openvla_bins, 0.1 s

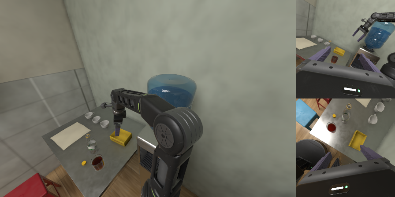R -203 181 649, -24 75 62, -22 -66 72, 110. L -438 404 322, 30 -41 86, 94 -1 -33, 110. Camera 833, 0 -87 -50

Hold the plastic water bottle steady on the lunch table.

105 122 129 141 105 111 255 128 128 128 128 128 128 255
